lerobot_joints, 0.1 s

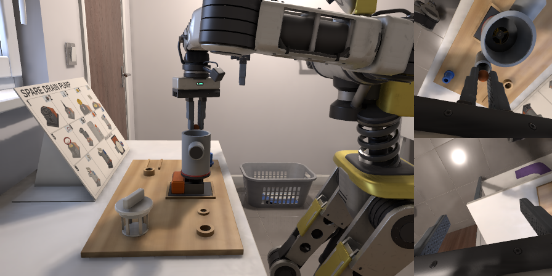R joints 10 104 8 125 -68 96 -144, 298 -358 1060, 0 0 -100, 0 100 0, 110. L joints 96 19 -93 97 96 -89 16, 420 27 969, 0 0 -100, 88 48 0, 16. Torso joints 399. Base. Camera 326 761 1130, 8 -96 -26, -100 -9 2
{"right_j1.pos": 10.3, "right_j2.pos": 103.9, "right_j3.pos": 7.6, "right_j4.pos": 125.2, "right_j5.pos": -68.4, "right_j6.pos": 96.5, "right_j7.pos": -143.9, "right_grip.pos": 100, "left_j1.pos": 96.3, "left_j2.pos": 19.4, "left_j3.pos": -92.9, "left_j4.pos": 96.7, "left_j5.pos": 95.6, "left_j6.pos": -88.7, "left_j7.pos": 15.5, "left_grip.pos": 14, "t1.pos": 398.9, "forward.pos": 0.0, "left.pos": 0.0, "turn_left.pos": 0.0}

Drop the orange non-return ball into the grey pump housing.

{"right_j1.pos": 10.3, "right_j2.pos": 103.8, "right_j3.pos": 7.6, "right_j4.pos": 125.2, "right_j5.pos": -68.4, "right_j6.pos": 96.5, "right_j7.pos": -143.9, "right_grip.pos": 100, "left_j1.pos": 96.0, "left_j2.pos": 19.5, "left_j3.pos": -93.0, "left_j4.pos": 96.9, "left_j5.pos": 95.2, "left_j6.pos": -88.3, "left_j7.pos": 15.6, "left_grip.pos": 0, "t1.pos": 399.0, "forward.pos": 0.0, "left.pos": 0.0, "turn_left.pos": 0.0}
